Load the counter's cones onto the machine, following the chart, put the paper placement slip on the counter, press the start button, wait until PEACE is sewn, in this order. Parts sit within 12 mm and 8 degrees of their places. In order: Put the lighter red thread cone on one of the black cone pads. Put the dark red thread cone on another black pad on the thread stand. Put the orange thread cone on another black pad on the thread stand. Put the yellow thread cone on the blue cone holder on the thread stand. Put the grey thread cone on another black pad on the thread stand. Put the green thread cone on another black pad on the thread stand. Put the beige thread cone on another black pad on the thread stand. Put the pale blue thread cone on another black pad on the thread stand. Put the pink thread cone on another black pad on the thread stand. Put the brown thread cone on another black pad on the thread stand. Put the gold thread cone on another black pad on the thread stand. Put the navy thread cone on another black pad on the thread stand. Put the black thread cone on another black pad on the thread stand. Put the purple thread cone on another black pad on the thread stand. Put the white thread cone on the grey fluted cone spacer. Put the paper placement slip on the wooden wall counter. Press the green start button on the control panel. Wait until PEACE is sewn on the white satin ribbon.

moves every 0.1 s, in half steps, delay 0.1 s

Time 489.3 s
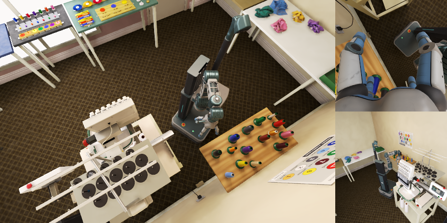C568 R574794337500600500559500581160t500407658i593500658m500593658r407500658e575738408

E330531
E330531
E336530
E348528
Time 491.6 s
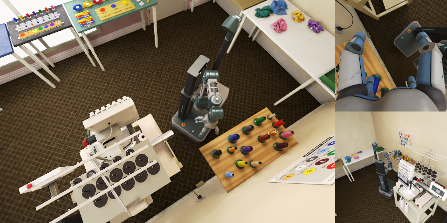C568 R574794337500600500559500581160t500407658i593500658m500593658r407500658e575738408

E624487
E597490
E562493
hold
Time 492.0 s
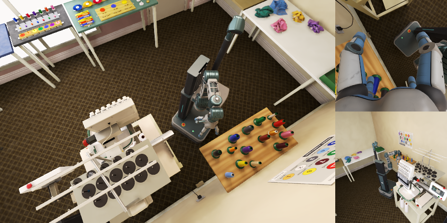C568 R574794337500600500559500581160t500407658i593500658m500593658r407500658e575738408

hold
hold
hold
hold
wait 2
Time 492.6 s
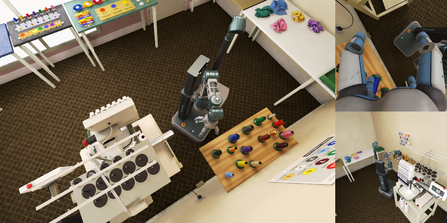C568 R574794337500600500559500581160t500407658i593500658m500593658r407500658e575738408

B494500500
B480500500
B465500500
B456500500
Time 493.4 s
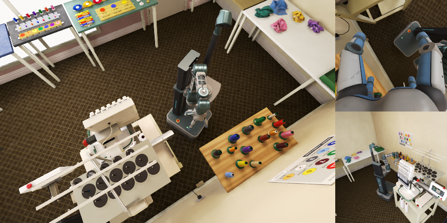C568 R554794352500600500559500581160t500407658i593500658m500593658r407500658e556738422

hold
hold
hold
hold
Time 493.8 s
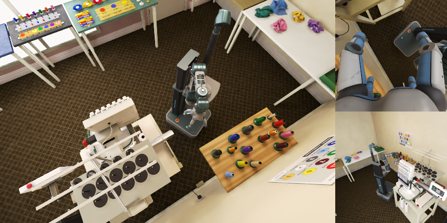C568 R554794352500600500559500581160t500407658i593500658m500593658r407500658e554738423

R500500500
hold
hold
R504498500t500507500i493500500m500493500r507500500e510502499
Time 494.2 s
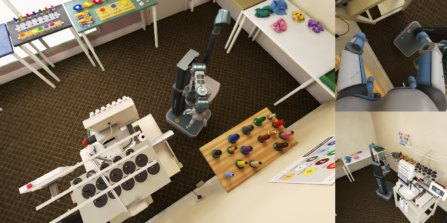C568 R553794352500600500559500581160t500407658i593500658m500593658r407500658e554738423

R510498499500498500500t500512500i488500500m500488500r512500500e520504498
R512498499498498500500t500511500e522504500
R512496499498498500500t500511499i489500499m500489499r511500499e522504500
R514496497498496500500t500511500i489500500m500489500r511500500e528504497
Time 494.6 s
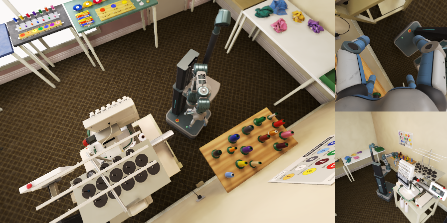C568 R555794352500600499558501581145t500418658i582500658m500582658r418500658e557738424

R526494495496496502500t500511500i489500500m500489500r511500500e534504497
R559484490492500503500t500512500i488500500m500488500r512500500e544510501
R589472487486506501500t500511500i489500500m500489500r511500500e555514506
R615468484482518498500t500511500i489500500m500489500r511500500e555516510
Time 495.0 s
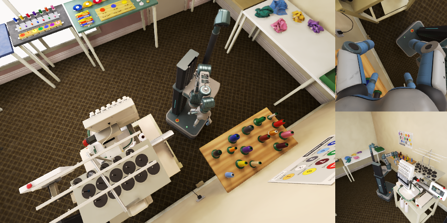C568 R564791350499600495557505582117t500433658i569500658m500569658r431500658e565740423

R623464483477530494500t500512500i489500500m500489500r511500500e562518514
R623462483477542488500t500512500i489500500m500489500r511500500
R627464481476550480500t500511500i488500500m500489500r511500500
R625470481477552472500t500505500i489500500m500489500r511500500
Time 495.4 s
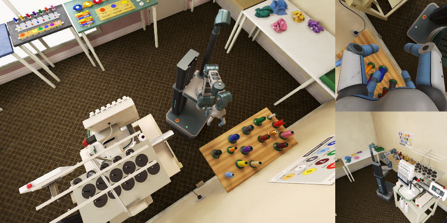C568 R589783346500598479576513564090t500447658i557500658m500557658r443500658e578743426

R623476481479552468500t500504500i495500500m500495500r505500500
R621480482480550466500t500501500i499500500m500499500r501500500
R623484483482548462500t500506499i494500499m500494499r506500499
R619488486486546459500t500501500i499500500m500499500r501500500
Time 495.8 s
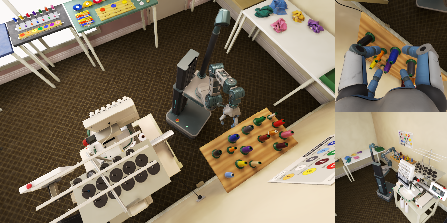C568 R615778342511592462596501529079t500452658i550500658m500550658r450500658e589745430

R613490488488546457500t500504499i493500499m500492499r508500499
R614492490489546455500t500498500i501500500m500501500r499500500
R614492494491544453500i501500500m500501500r499500500
R610492497493542452500i502500500m500502500r498500500
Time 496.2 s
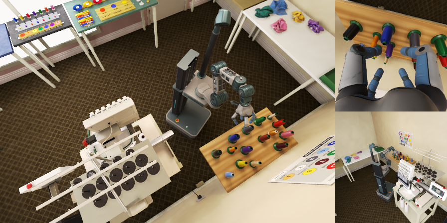C568 R640776339523583449596471496072t500454657i546500657m500546657r454500657e594746433

R608496499495542452500
R607498501497540452500
R601498504499538452500
R593498505499536452500
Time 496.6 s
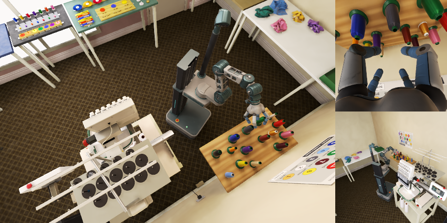C568 R663774338532572438575441470075t500453657i547500657m500547657r453500657e597744433

R591500509499534452500
R588502511501532452500
R583504510501530452500
R579504510501528454500
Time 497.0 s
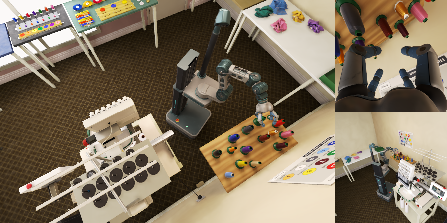C568 R681774340539560430541421455075t500453657i547500657m500547657r453500657e603741433

R578504512503528453500
R576506514503526453500
R572508513503524453500
R570508515501522454500
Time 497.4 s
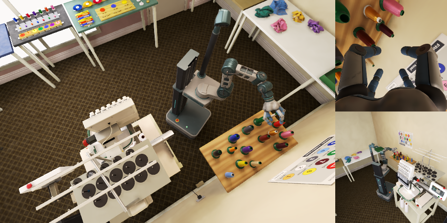C568 R698775342542548423502414448075t500453657i547500657m500547657r453500657e611738431

R570508517501520454500
R572510519499518454500
R574512518497516454500
R576514520494514456500
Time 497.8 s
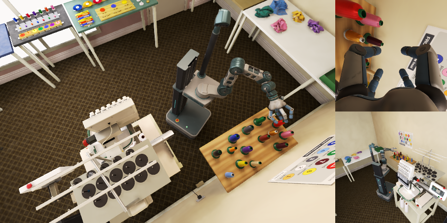C568 R713776345544534417466420450075t500453657i547500657m500547657r453500657e624737431

R579518524492510461500
R577518524487504467500
R567522521483502476500
R540534514486500485500
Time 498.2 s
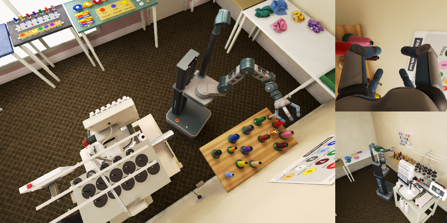C568 R729779350545516412444429458075t500453657i547500657m500547657r453500657e643739433

R513546505
R498544498
R498536498
R500526500
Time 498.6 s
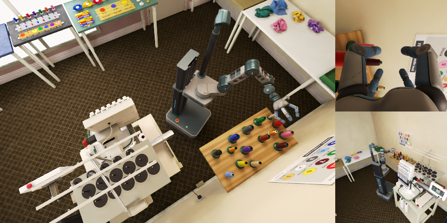C568 R732787351546510412440430461075t500453657i547500657m500547657r453500657e655743433

R500516500
hold
hold
hold
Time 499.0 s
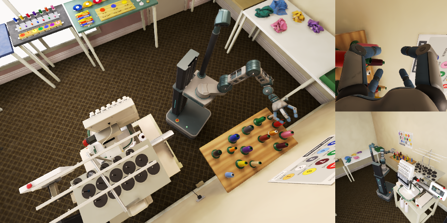C568 R732790351546510412441430461075t500453657i547500657m500547657r453500657e657744433

R500514502
R502530504
R504544504
R502550504
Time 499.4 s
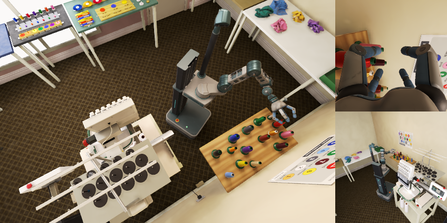C568 R733794352546510412441430461075t500453657i547500657m500547657r453500657e659745433

R500548502502500502500
R500542500
R500530498
R500520500
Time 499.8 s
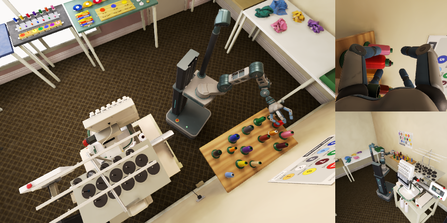C568 R733803352546511412441430461075t500453657i547500657m500547657r453500657e666749433

hold
hold
hold
Rt500511500i488500500m500488500r512500500
hold
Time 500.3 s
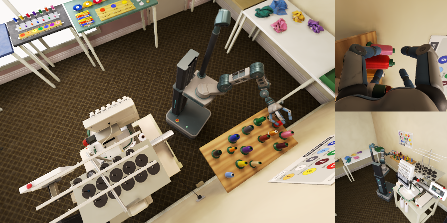C568 R733806352546511412441430460075t500453657i547500657m500547657r453500657e667750433

Rt500512500i488500500m500488500r512500500
Rt500496500i488500500m500488500r499500500
Rt500502499i498500499m500498499r505500498
Rt500507498i493500497m500493497r513500496
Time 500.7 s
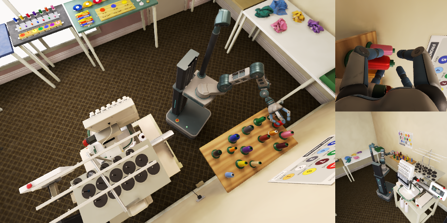C568 R733806352546511412441430460054t500459658i532500657m500532657r460500658e667750433

Rt500514496i489500494m500489494r519500494
Rt500514496i487500495m500487495r519500494
R500500500
Ri496500498m500496498
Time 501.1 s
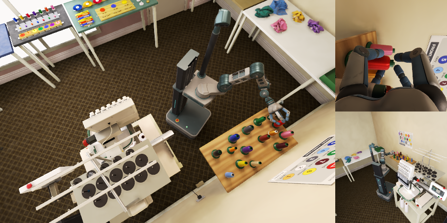C568 R733806352546511412441430460040t500462657i522500652m500522652r462500657e667750433

Rm500499499
hold
hold
R500492500
R500482500
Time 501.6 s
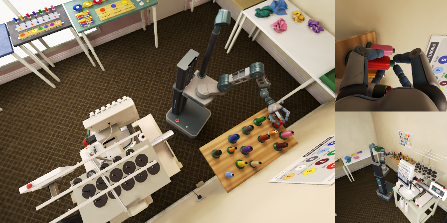C568 R733806352546511412441430460039t500462657i520500651m500520652r462500657e667750433

R498468500
R500456500
R500442498
R500428498
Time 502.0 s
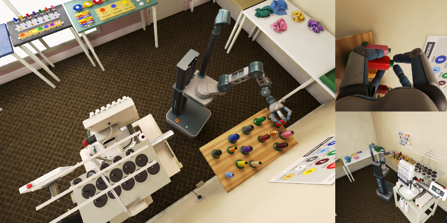C568 R733800352546511412441430460039t500462657i520500651m500520652r462500657e663747433

R498418498
R500412500
R500418500
R500426500500500498500
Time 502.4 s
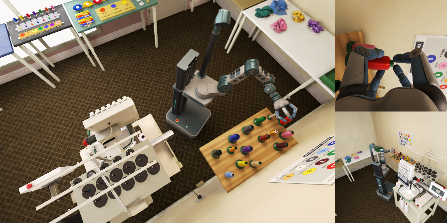C568 R733783352546511412441429461039t500462657i520500651m500520652r462500657e653742434

R500442500
R500460500
R500480500
Ri500500501r519499493
